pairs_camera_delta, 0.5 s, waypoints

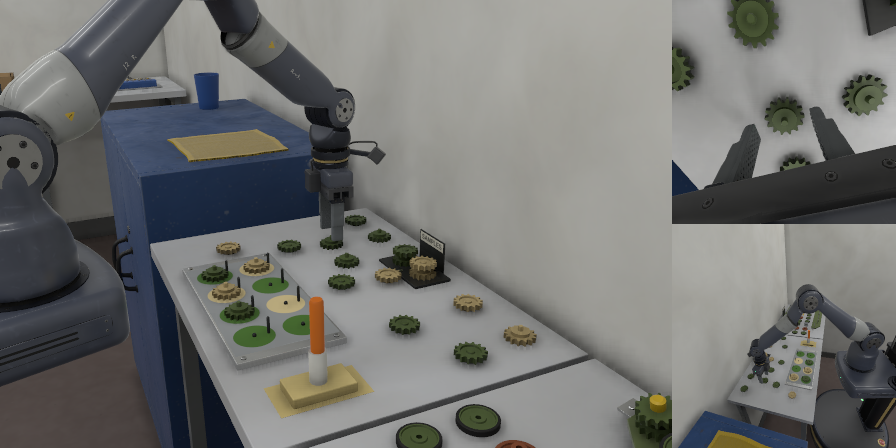R -8 7 1216, 1 94 35, 33 33 -88, 54. Base. Camera 1275, -1 -93 -36

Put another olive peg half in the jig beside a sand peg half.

position x=+0 y=+17 z=+5 | base forward=+0 left=+0 turn_left=+0.0
